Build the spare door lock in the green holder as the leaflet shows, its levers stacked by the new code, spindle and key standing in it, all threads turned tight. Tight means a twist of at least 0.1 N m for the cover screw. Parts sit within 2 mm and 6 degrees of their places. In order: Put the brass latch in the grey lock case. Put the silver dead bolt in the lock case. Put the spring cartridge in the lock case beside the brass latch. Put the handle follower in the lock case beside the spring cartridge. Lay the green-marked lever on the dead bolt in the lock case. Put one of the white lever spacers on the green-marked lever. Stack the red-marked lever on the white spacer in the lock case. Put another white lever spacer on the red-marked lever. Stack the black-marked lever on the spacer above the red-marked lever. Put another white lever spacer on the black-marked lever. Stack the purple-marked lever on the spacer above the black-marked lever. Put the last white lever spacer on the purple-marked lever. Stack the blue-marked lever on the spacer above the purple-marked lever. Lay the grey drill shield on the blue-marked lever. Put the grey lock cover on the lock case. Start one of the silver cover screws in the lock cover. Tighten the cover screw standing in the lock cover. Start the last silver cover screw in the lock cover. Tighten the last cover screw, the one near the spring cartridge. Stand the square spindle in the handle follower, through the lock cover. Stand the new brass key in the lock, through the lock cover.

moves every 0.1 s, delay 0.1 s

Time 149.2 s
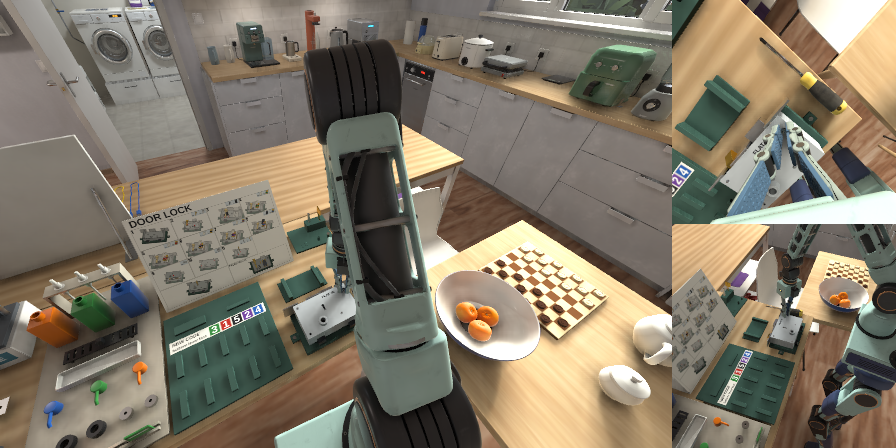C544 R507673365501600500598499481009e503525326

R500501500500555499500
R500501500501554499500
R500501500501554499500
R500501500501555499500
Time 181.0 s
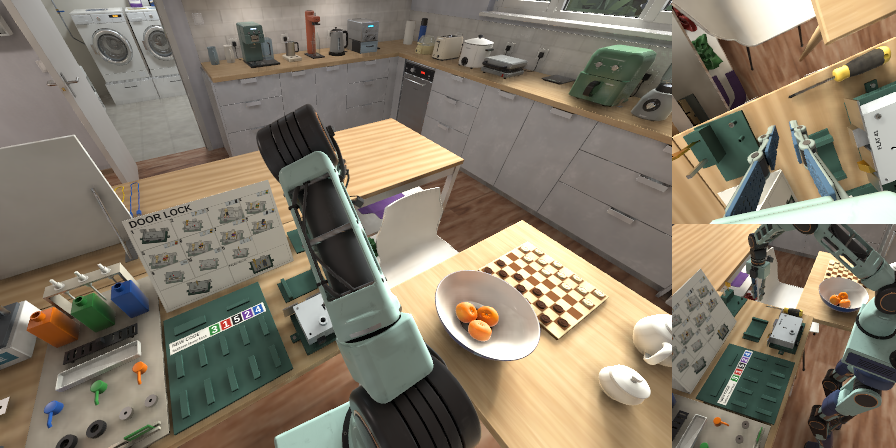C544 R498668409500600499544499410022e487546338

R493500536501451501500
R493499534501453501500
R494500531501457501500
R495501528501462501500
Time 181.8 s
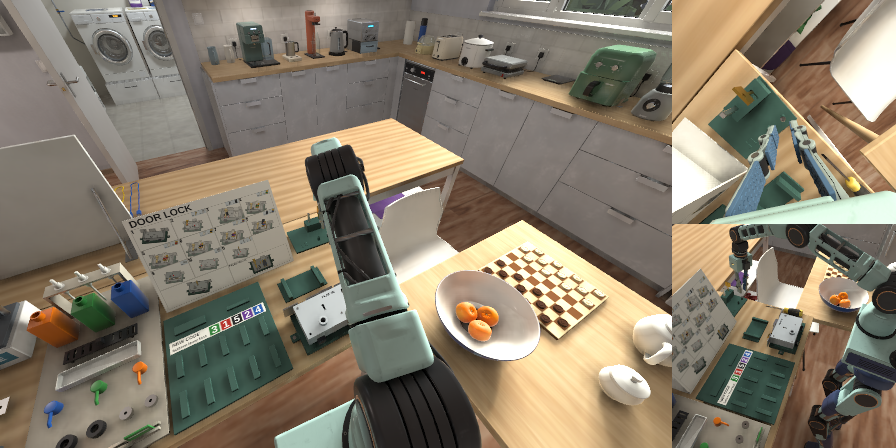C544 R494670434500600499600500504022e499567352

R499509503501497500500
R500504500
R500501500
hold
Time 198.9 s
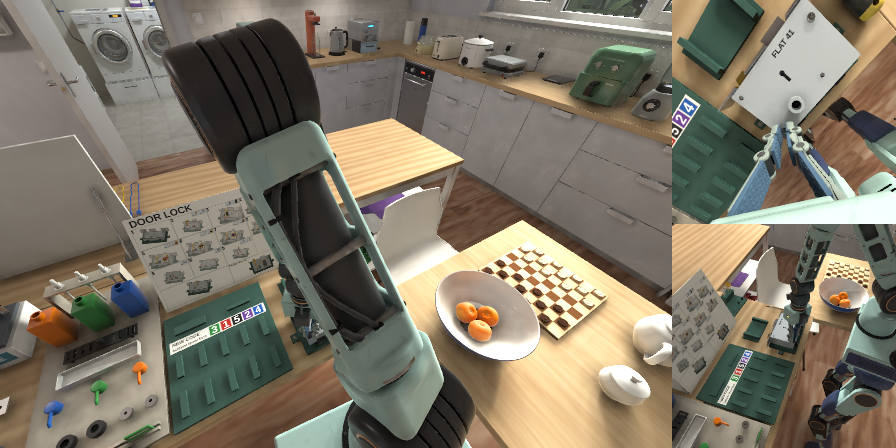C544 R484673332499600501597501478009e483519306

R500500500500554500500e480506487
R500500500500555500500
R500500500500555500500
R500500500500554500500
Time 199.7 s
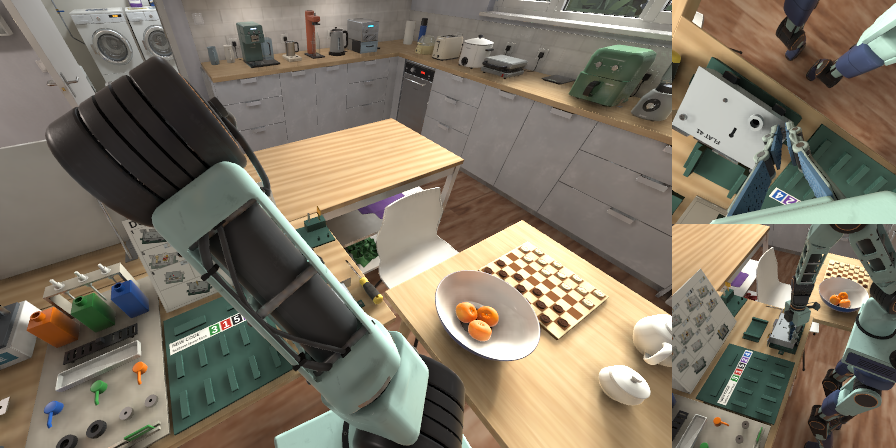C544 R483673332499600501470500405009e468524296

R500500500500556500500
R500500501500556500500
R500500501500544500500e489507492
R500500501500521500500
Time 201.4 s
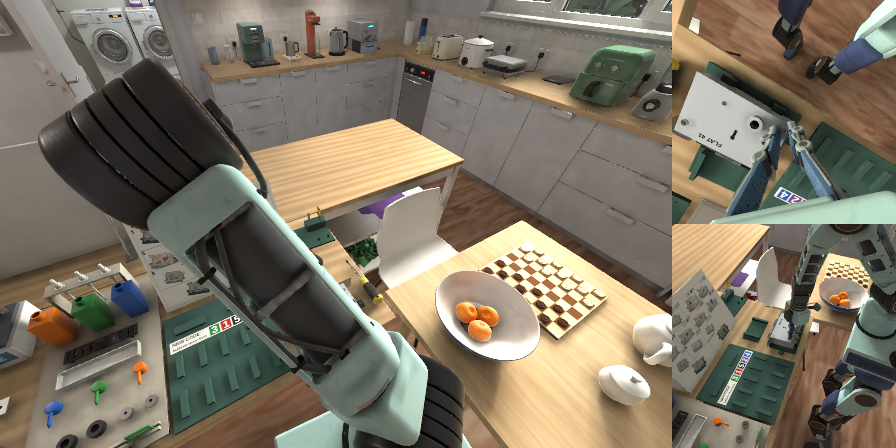C544 R483672332499600501484501401015e468524296

R500499500500444500500
R501499499500445500500e514494508
R500500500500445499500
R500500500500444499500
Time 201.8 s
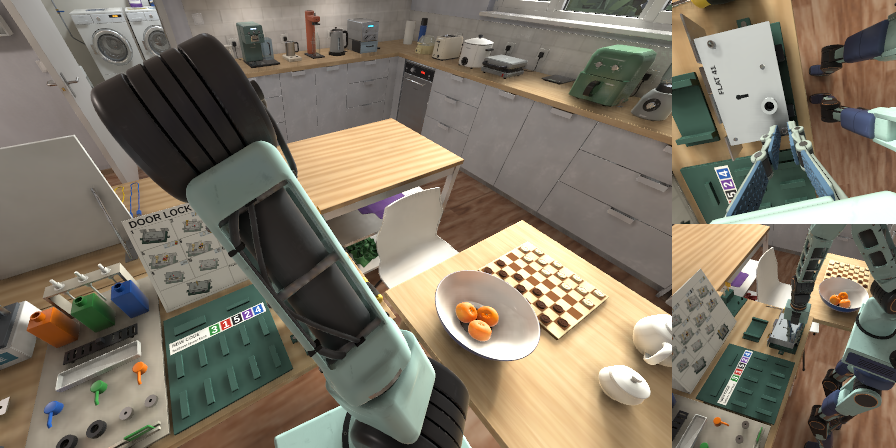C544 R484672332500600501563501422015e474521300

R500500500500446500500
R501500500499445500500
R500500500500445500500
R500500500500446500500
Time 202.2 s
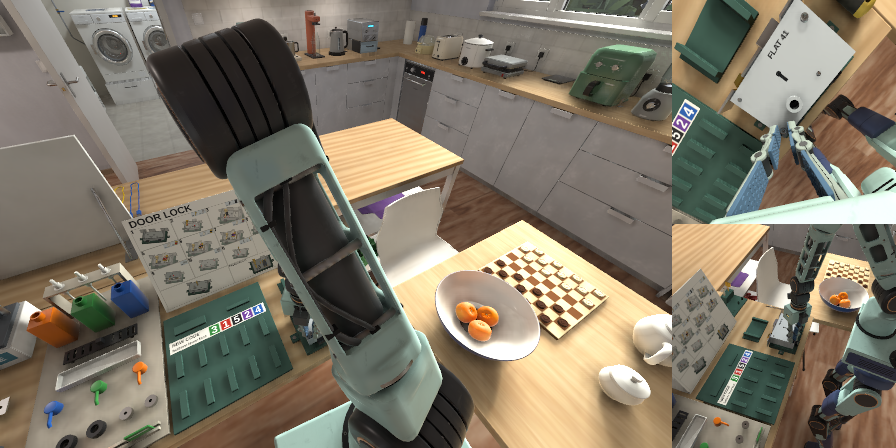C544 R484672332500600501600500494015e481519304

R501500500500446500500
R500500500500446500500
R500500500500445500500
R500500500500445499500
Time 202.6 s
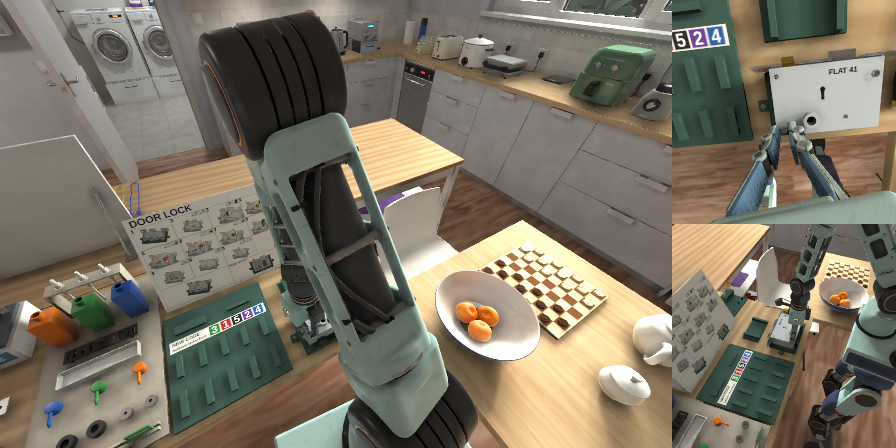C544 R484672332500600501572499569015e488518309

R500500500500446499500
R500500500500445500500
R501500500500446500500
R501500500500445500500
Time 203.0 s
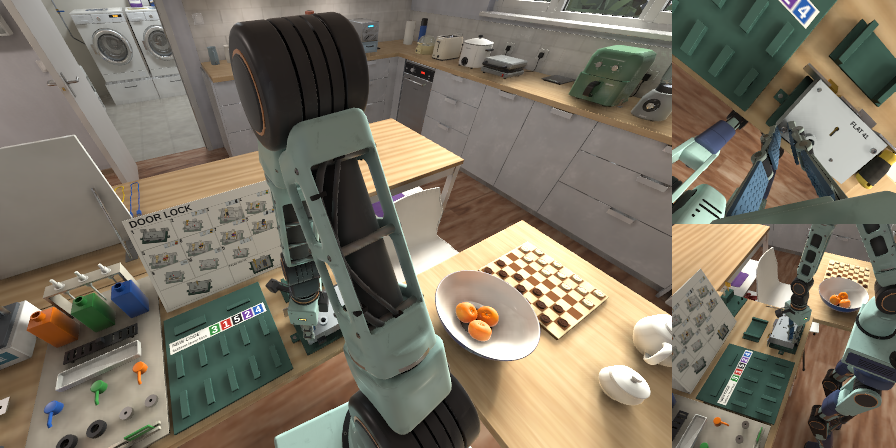C544 R484672332500600501498499600015e492518311

R500500500500444499500
R500500500500446499500e505500503
R500500500500446500500
R500500500500445500500
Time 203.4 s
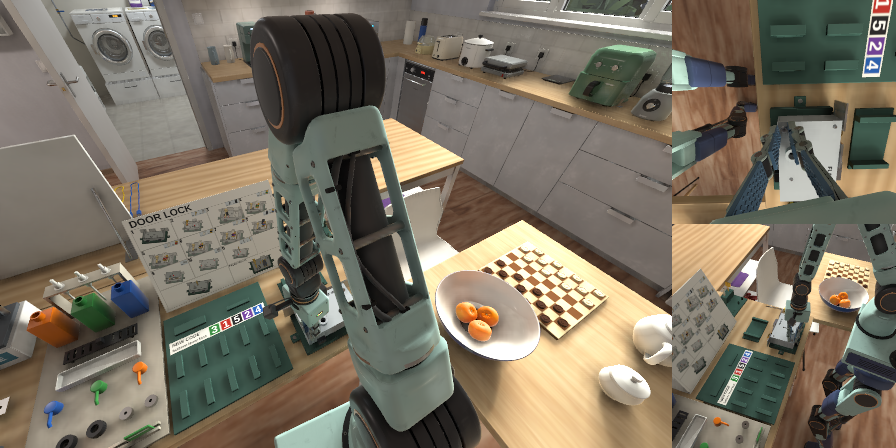C544 R484672332500600501425500566015e496518313

R500500500500446500500
R499500500500446500500
R500500500500445500500e510501506
R500500500500445500500
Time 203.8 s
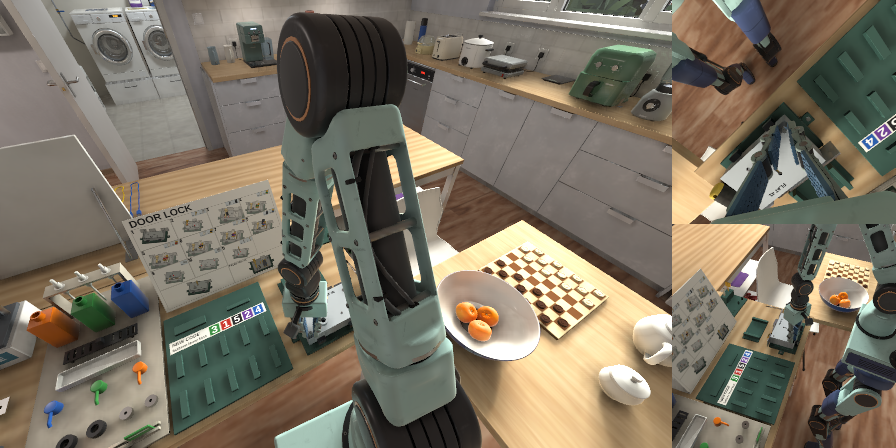C544 R484672332500600501401500490015e501518316

R500500500500448500500
R500501500500467500500
R500503500
R499502500500499500500
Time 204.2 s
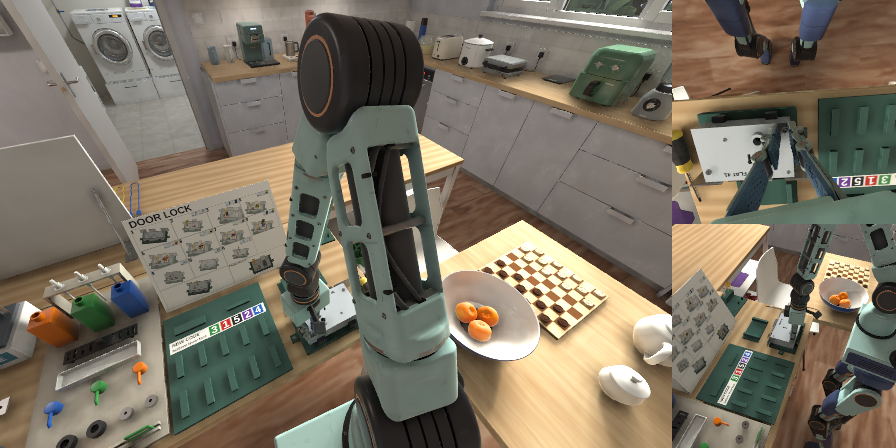C544 R484673332500600501424501435015e505519319

hold
hold
R500501500500500500484
hold
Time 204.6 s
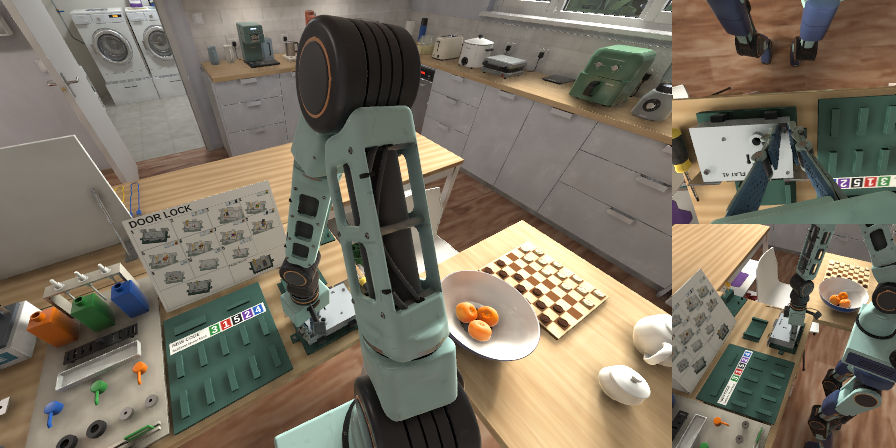C544 R484673332500600501424501435015e505519319

hold
hold
hold
hold
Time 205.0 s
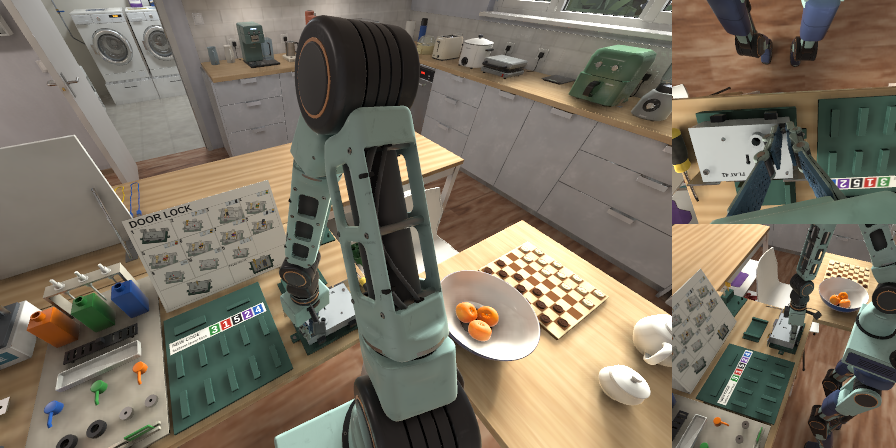C544 R484673332500600501424501435009e504519319

R501500500500504500500
R501500500500524500500
R501500500500544500500
R501500500500554500500
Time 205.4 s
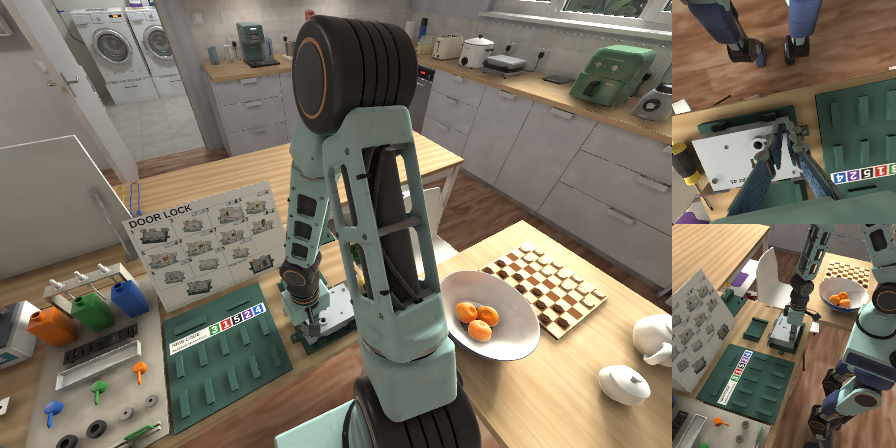C544 R484673332500600501411500455009e504519319

R501500500500554499500
R501500500500554499500
R501500500500554500500
R501500500500555500500
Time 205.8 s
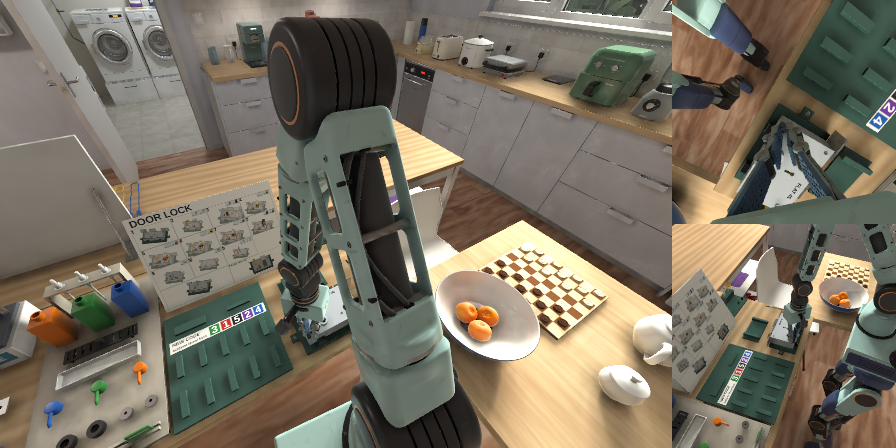C544 R484673332500600501407500535009e499518316

R501500500500554500500
R501500500500555500500
R501500500500555500500
R501500500500555500500e487500493
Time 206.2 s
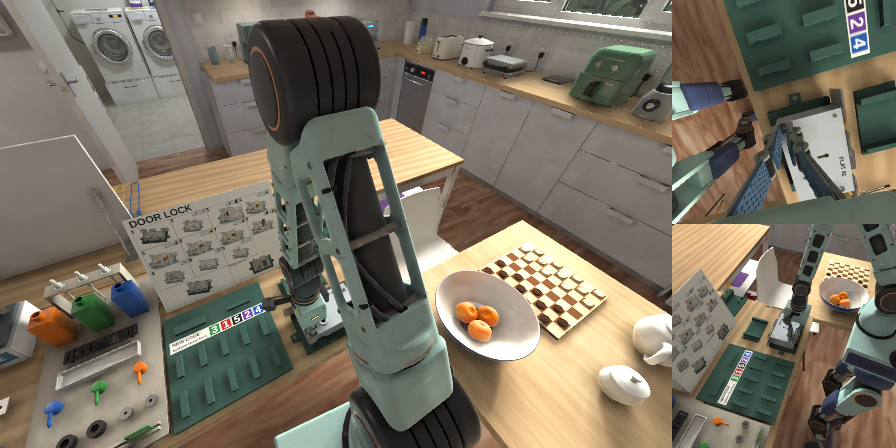C544 R484673332500600501463499593009e495518314

R501500500500554500500
R501500500500555500500
R501500500500554500500
R501500500500554500500
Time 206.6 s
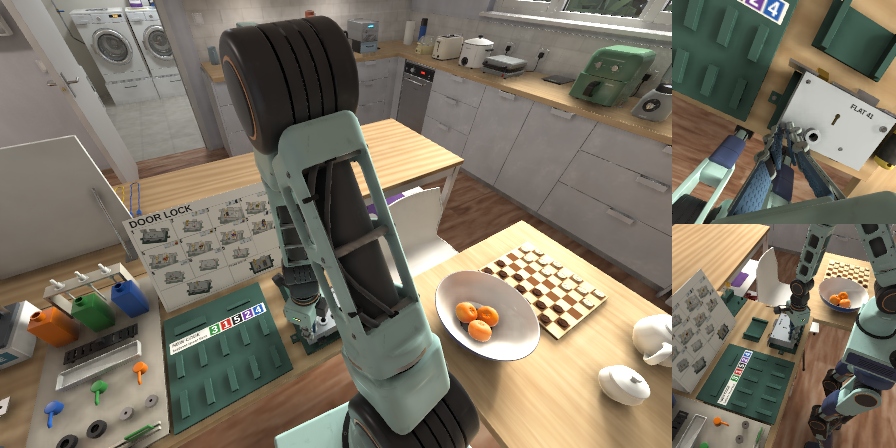C544 R484673332500600501543499590009e491518311

R501500500500555500500
R501500500500556500500
R501500500500555500500
R501500500500556500500e483503489
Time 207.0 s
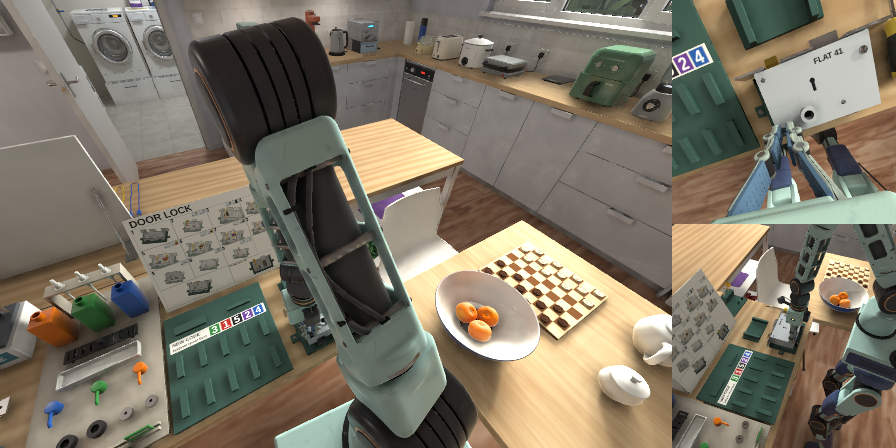C544 R484673332500600501596500529009e486519309

R501500500500555500500
R500500500500555500500
R500500500500554500500
R500500500500556500500
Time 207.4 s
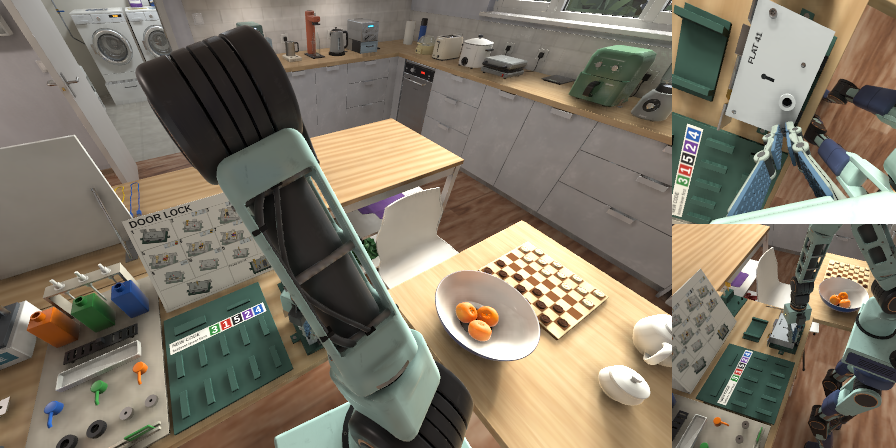C544 R483673332500600501586501450009e479520304

R500500500500555500500
R500500500500554500500
R500500500500555500500e483508487
R500500500500555500500
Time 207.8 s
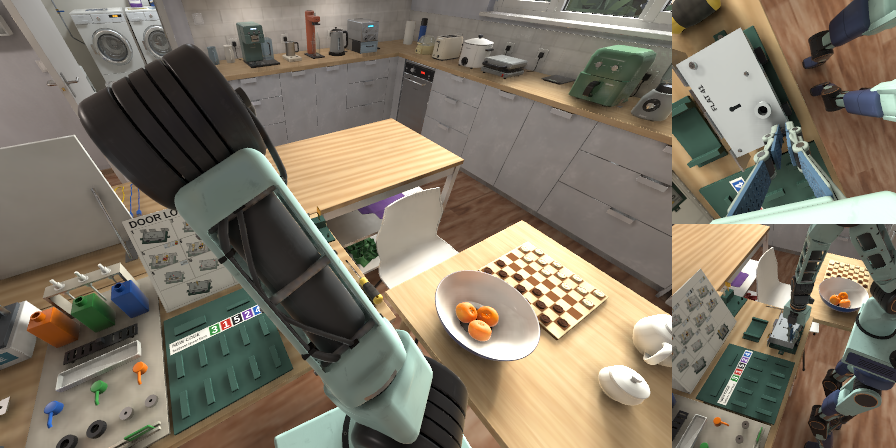C544 R483673332499600500521500402009e472523299

R500500500501555500500
R500500501500555500500
R500500501500556500500
R500500501500556500500e485508490
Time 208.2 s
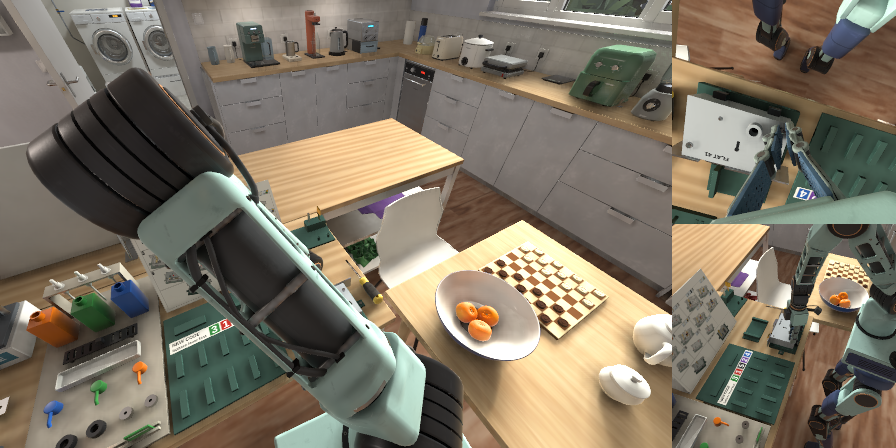C544 R483673332499600500442500418009e466525295

R500500500500551500500
R500500500500532500500
R500500500500512500510
R500500500500502500507
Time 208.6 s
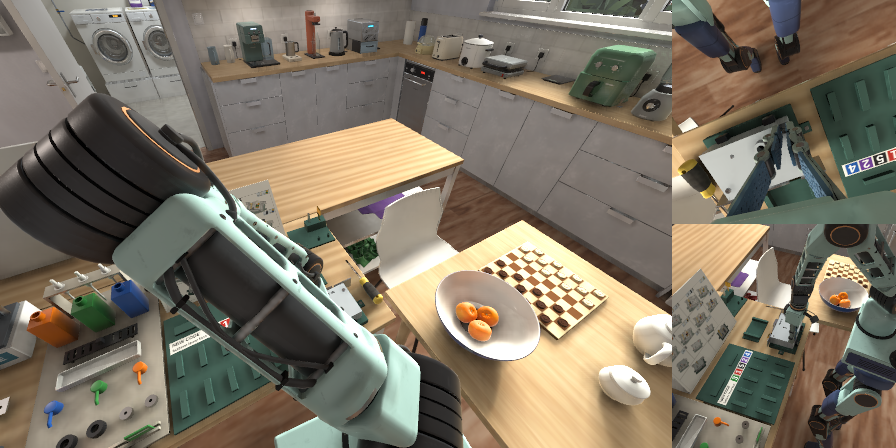C544 R483673332499600501406500465009e461528291

hold
hold
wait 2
R500500500500477500500
R500500500500454500500e509494506
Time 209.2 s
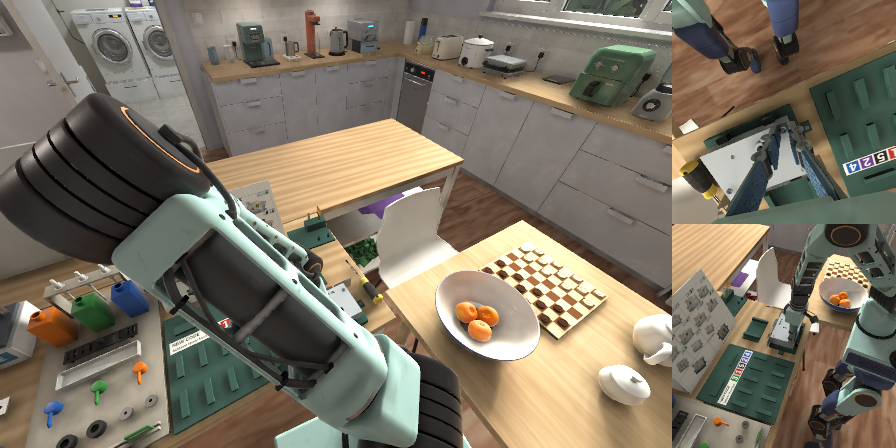C544 R483673332499600501406500465016e461528291

R500500501500445500500
R500500500500445500500
R500499500500444500500e513492508
R501499500500446500500
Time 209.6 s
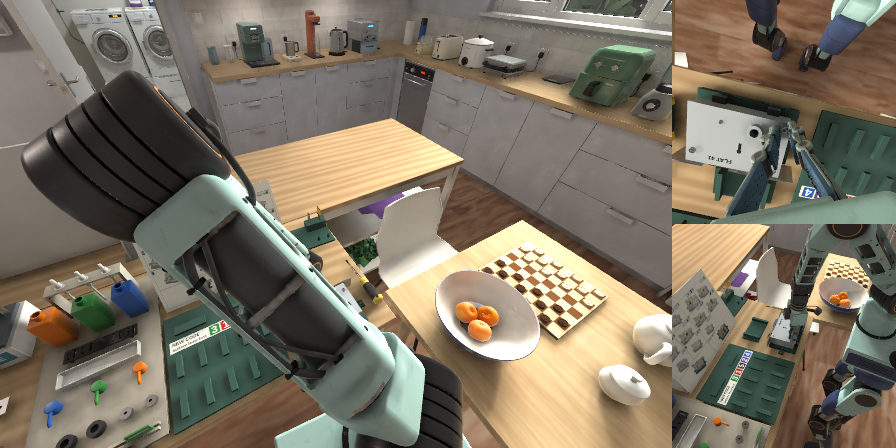C544 R483673332499600501456500410016e466525295

R500499500500445500500
R500499500500446500500
R500499500500445500500
R500499499500444500500
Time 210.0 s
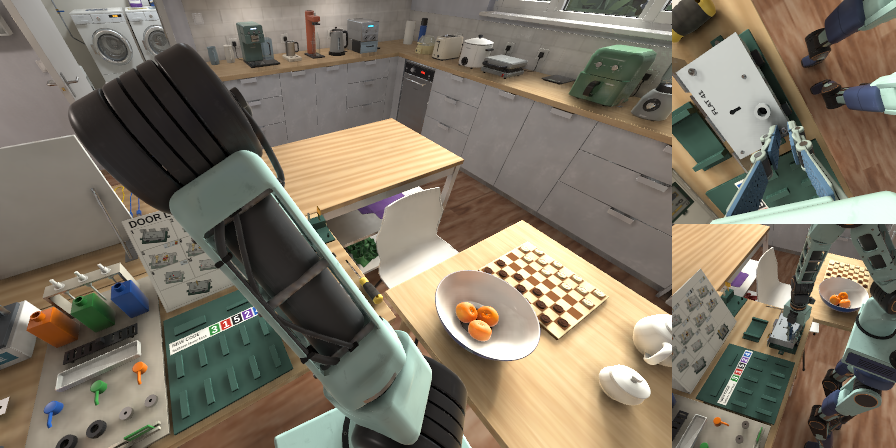C544 R483672332500600501535501406016e472522299

R500499499500445500500e514495509
R501500500500445500500
R500500500500445500500
R500500501500445500500
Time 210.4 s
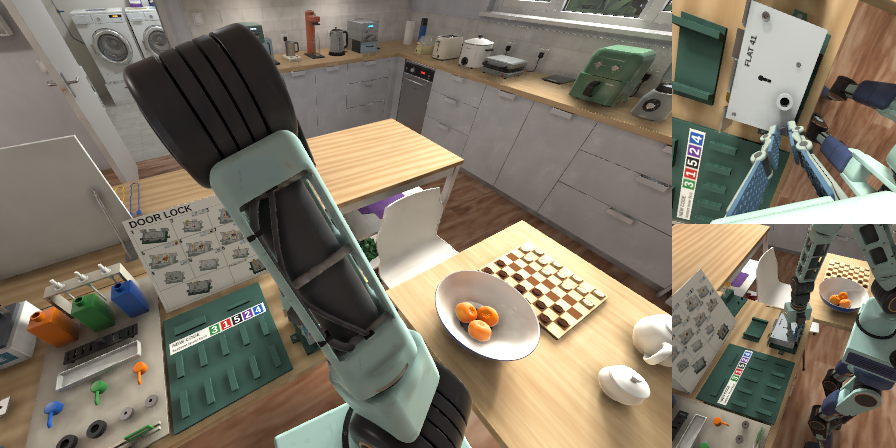C544 R484672332500600501593501463016e479520303

R501500500500444499500
R500500500500445499500
R500500500500445500500
R500500500500445500500
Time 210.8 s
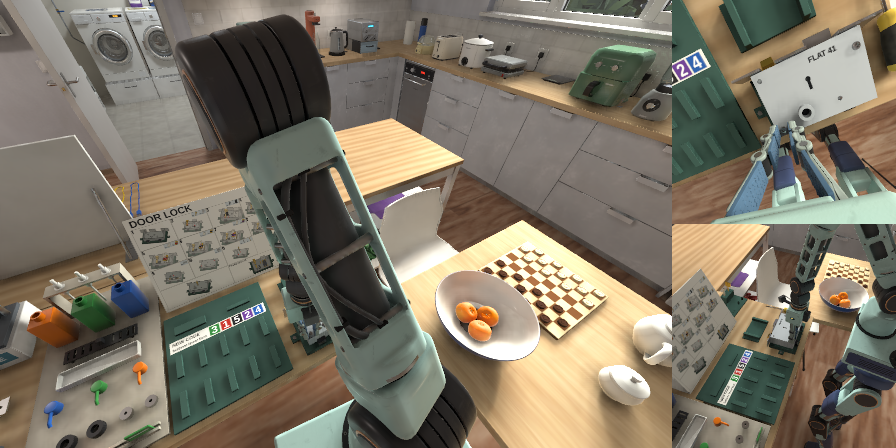C544 R484672332500600501590499544016e485518307

R500500500500445500500
R500500500500446500500
R501500500500446500500
R501500500500445499500
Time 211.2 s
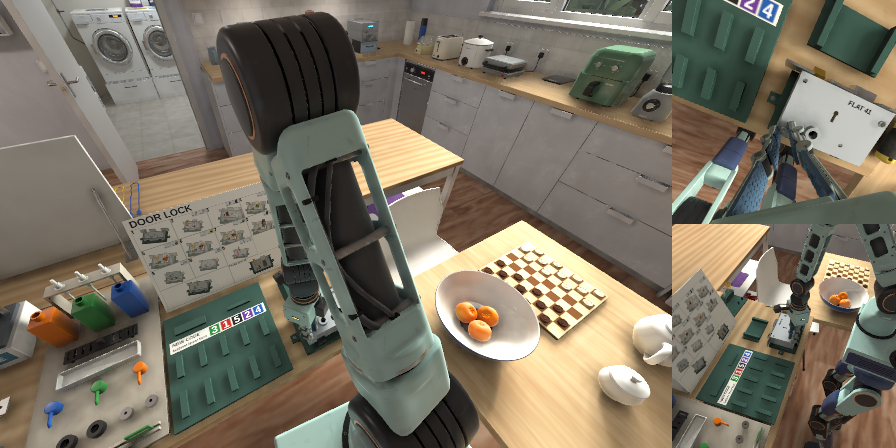C544 R484672332500600501528499596016e491518311

R500500500500446499500
R500501500500446500500
R500501500500445500500
R500500500500446500500e507501503
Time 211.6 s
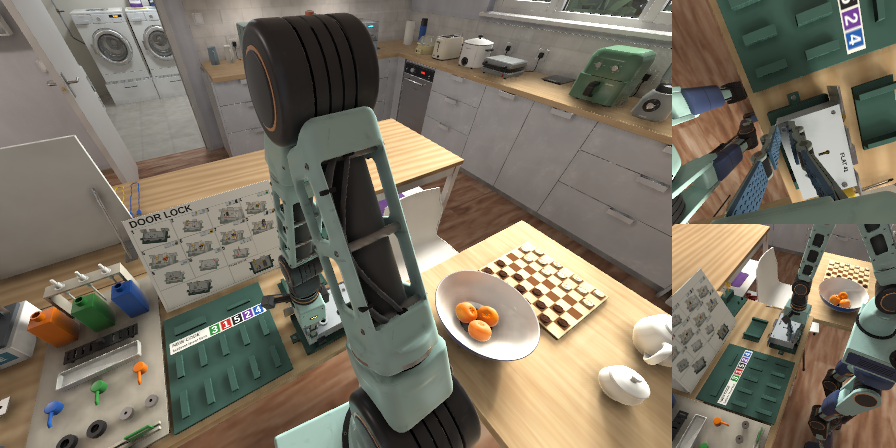C544 R484672332500600501448499586016e495518313

R499500500500446500500
R500500500500444500500
R500500500500444499500
R500500500500446499500
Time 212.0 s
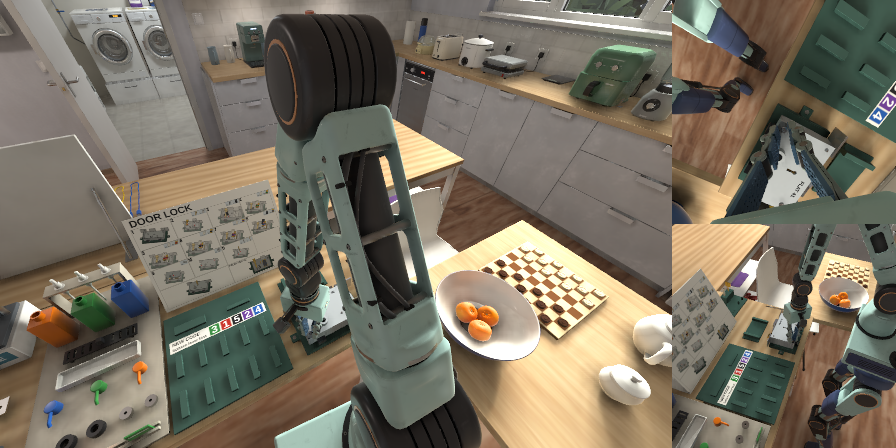C544 R484672332500600501402500520016e499518315

R500500500500446500500
R500500500500450500500
R500501500500469500500
R500503500500490500500
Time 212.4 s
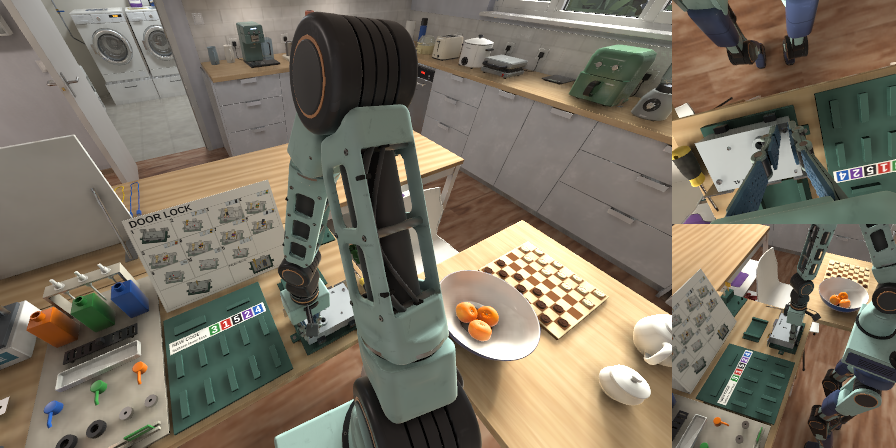C544 R484672332501600501418501442016e504518318

hold
hold
R500501500500501500492
R500501500500500500492
R500501500500500500492
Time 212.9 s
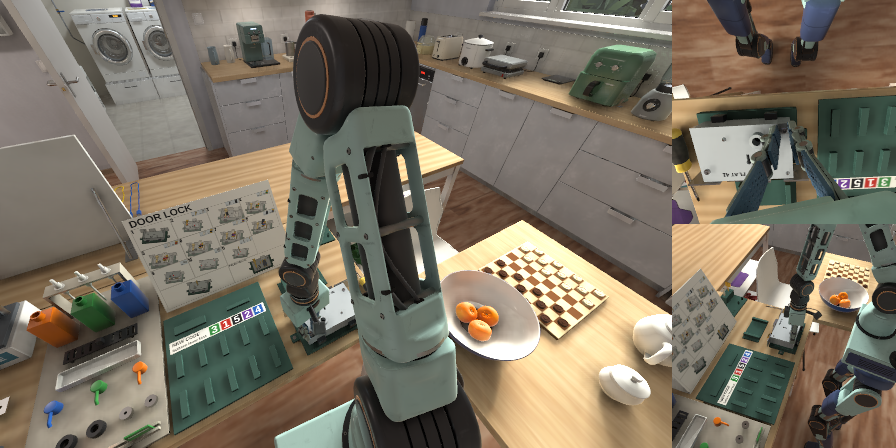C544 R484673332501600501424501435016e504519319

R500501501500501500489
hold
hold
R500501501500504500500
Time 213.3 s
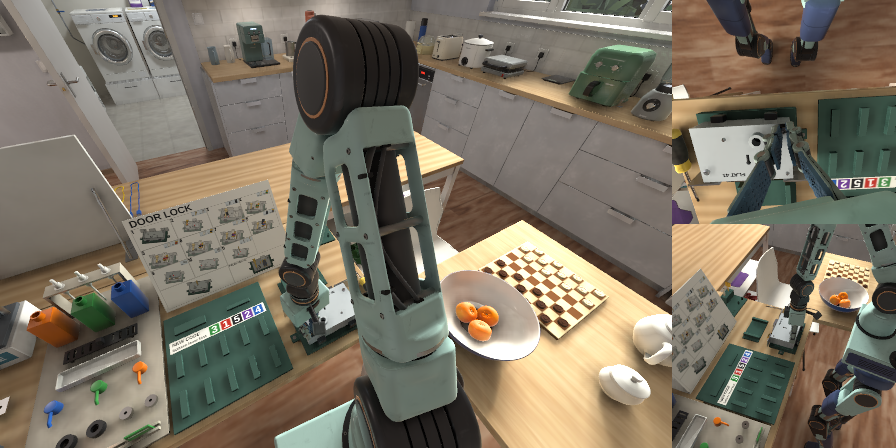C544 R484673332501600501424501435009e504519319

R500501501500523500500
R500501501500544500500
R500501501500553500500
R501501501500556500500
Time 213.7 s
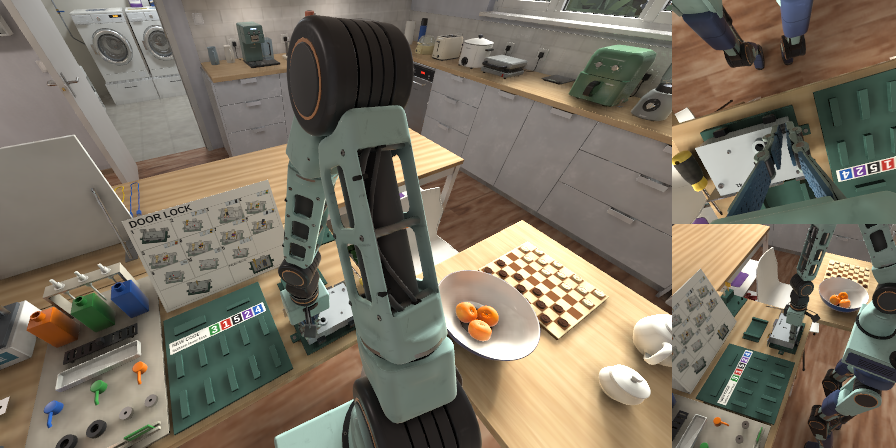C544 R484673332501600501407501463009e502519318

R501501501500556500500
R501500501500557500500
R501500501500556500500
R501500501500557500500
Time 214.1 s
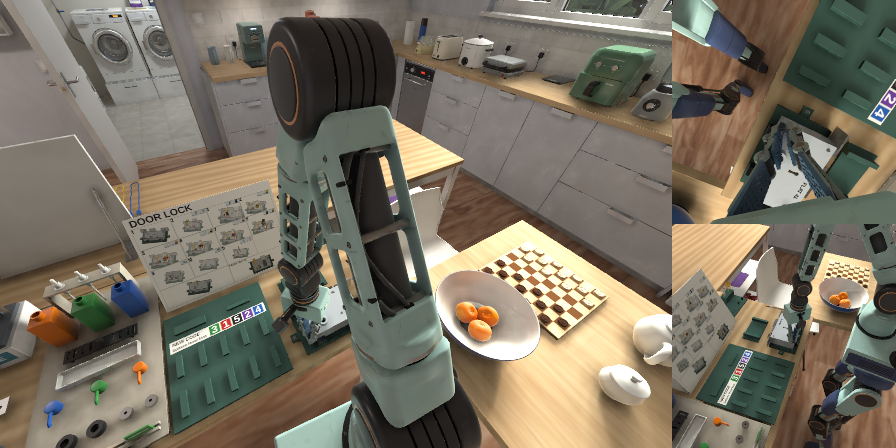C544 R484673332500600501410500543009e498518316

R501500501500557500500e486500492
R501500500500556500500
R501500500500556500500
R501500500500556500500
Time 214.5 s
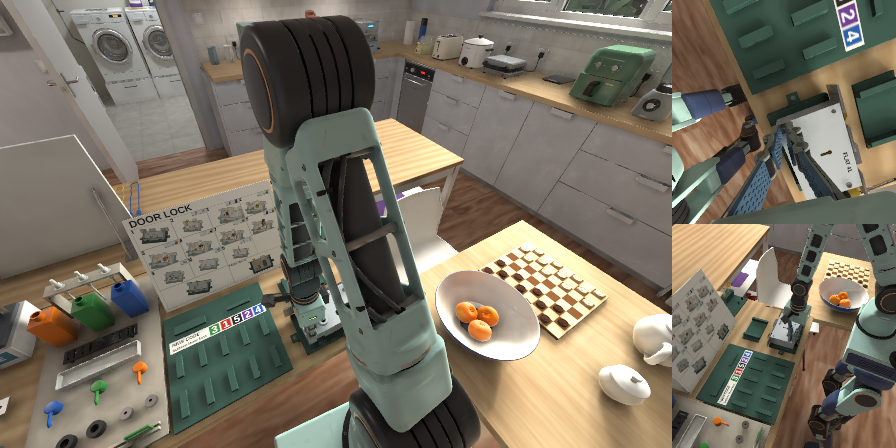C544 R484673332500600501471499596009e493518313

R501500500500556499500
R501500500500557499500
R501500500500557500500
R501500500500556500500
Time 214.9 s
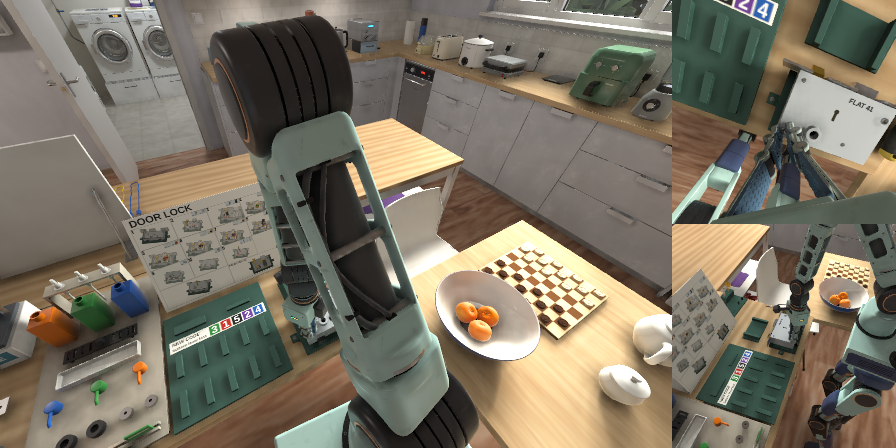C544 R484673332500600501552499586009e489518310

R501500500500555500500
R501500499500556500500
R501500499500555500500
R501500499500555500500
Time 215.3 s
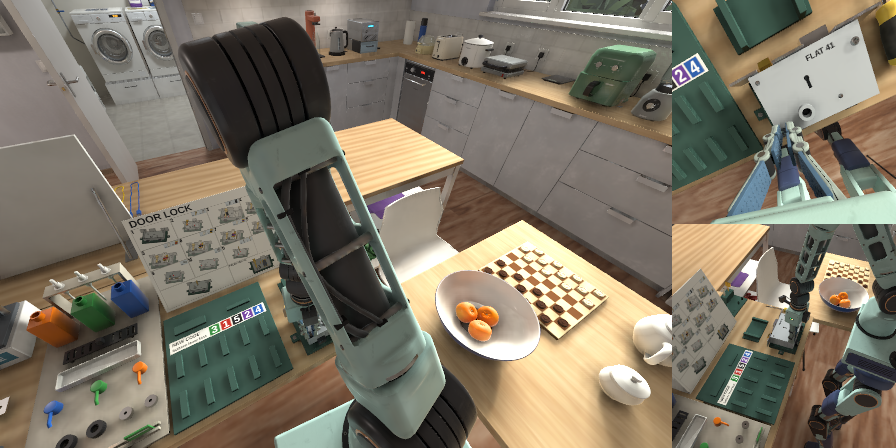C544 R484673332500600501598500519009e484519307

R500500499500555500500
R500500499500555500500
R500500500500555500500e479506487
R500500500500554500500
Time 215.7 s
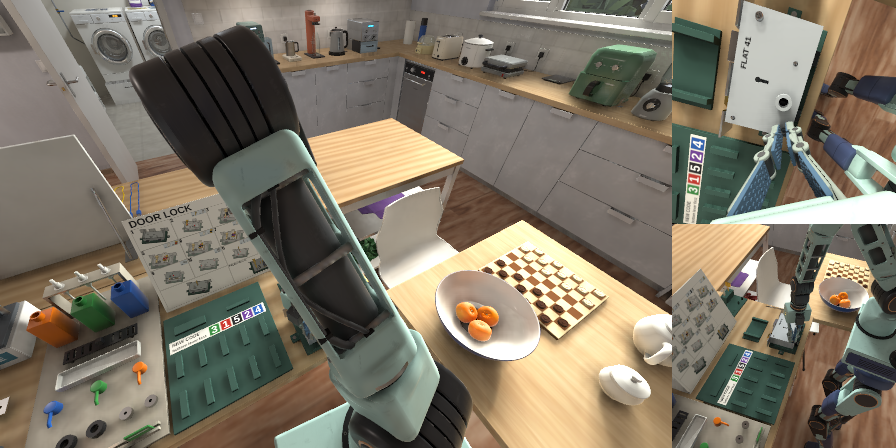C544 R484673332499600501580501440009e478520303

R500500500500555500500
R500500500500556500500
R500500500500555500500
R500500500500555500500e483508488
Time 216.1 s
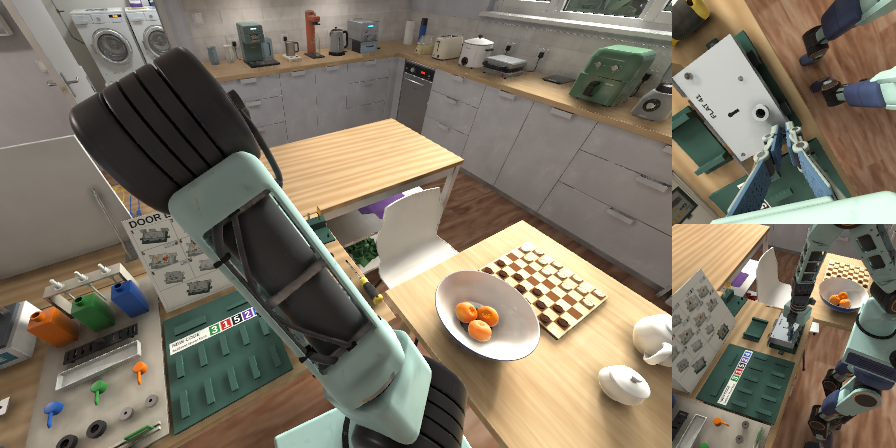C544 R483673332499600501511501401009e470523298

R500500500500556500500
R500500501500556500500
R500501501500555500500
R500501501500551500500e487507490
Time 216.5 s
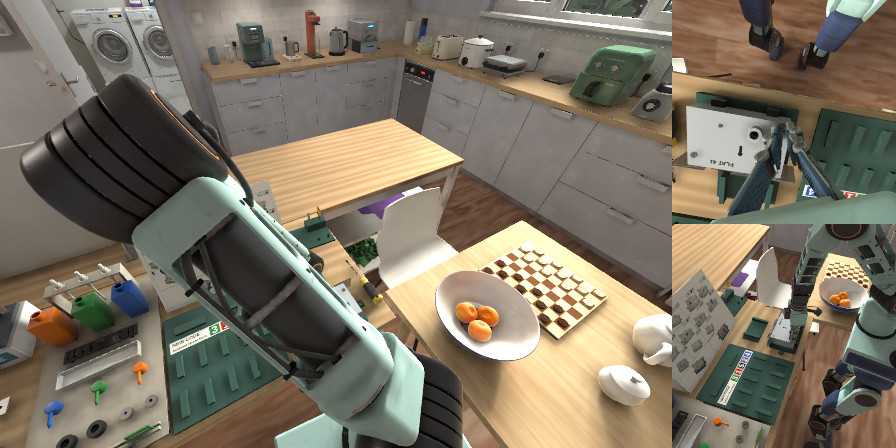C544 R483673332499600501434500425009e464527294

R500500500500533499500
R500500500500511499510
R500500500500502500507
hold
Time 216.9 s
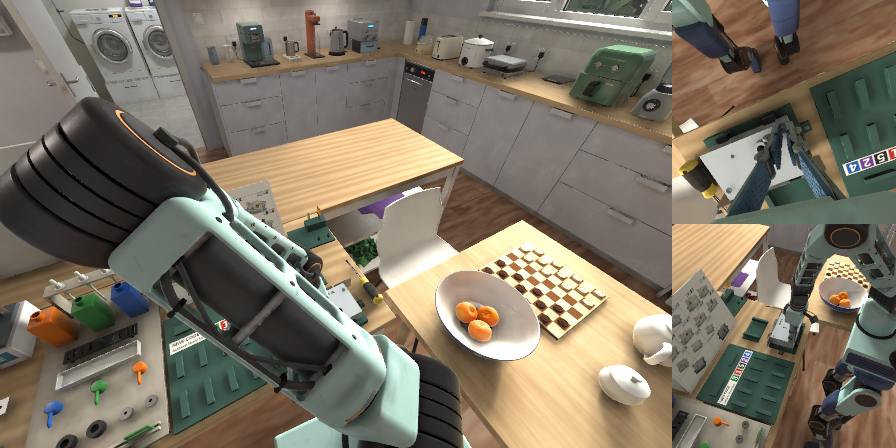C544 R483673332500600501406500465011e460529291

R501501500
hold
hold
R500493500
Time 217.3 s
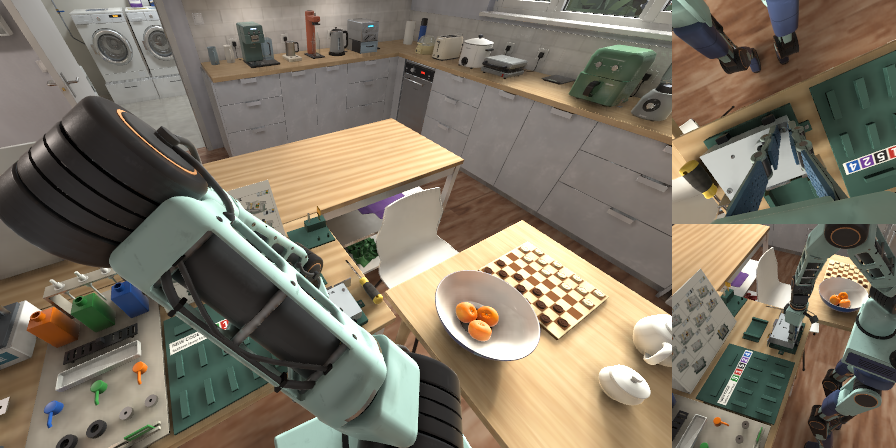C544 R483673332499600501406500465016e460529291

R500484501500499500504
R499475506500497500500
R499471515500493500500
R497480530500486500500
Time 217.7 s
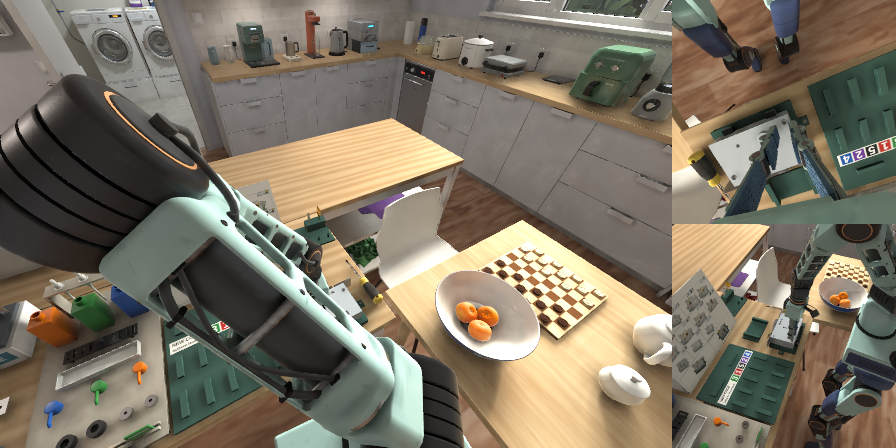C544 R483665334499600501407499462020e464524287

R497493543500480500500
R496501550500477499500
R496501550500477500500
R496500549500477500500
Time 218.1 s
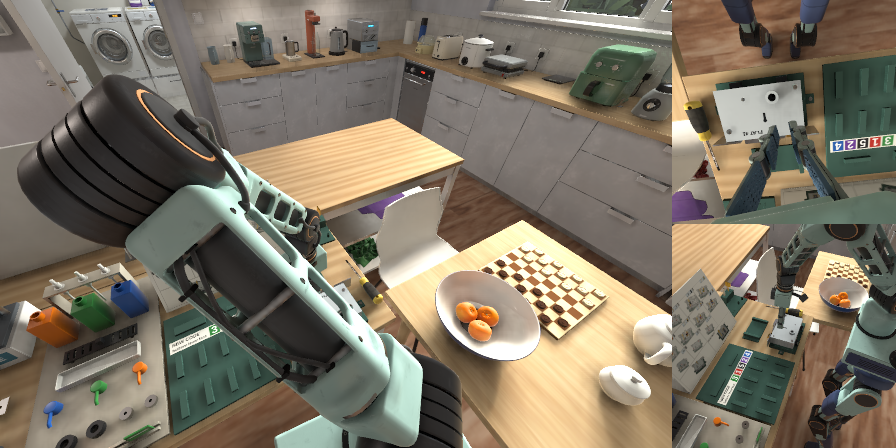C544 R482661352500600500423500437020e464526293

R496501549500478500500
R495501549500477501500
R496500549501477501500e503518530
R497500549501477501500
